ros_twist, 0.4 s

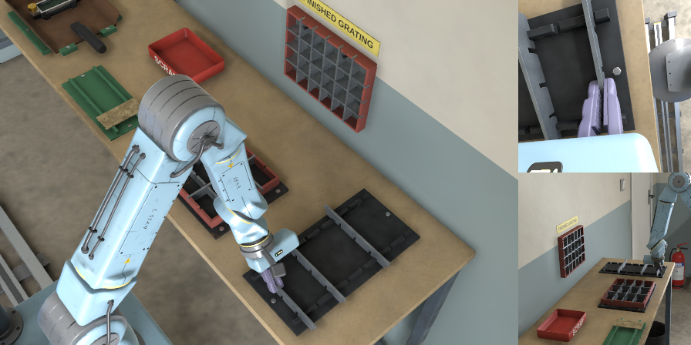R 404 -92 25, 0 -53 -85, -100 0 0, 4. Base. Camera -5 -535 1145, 40 48 -78, 77 -64 0

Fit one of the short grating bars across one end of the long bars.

twist: {linear: {x: 0.002, y: 0.018, z: 0.101}, angular: {x: 0.00, y: 0.00, z: 0.04}}
gripper: {position: 0.000}
cmd_vel: {linear: {x: 0.000, y: 0.000}, angular: {z: 0.000}}
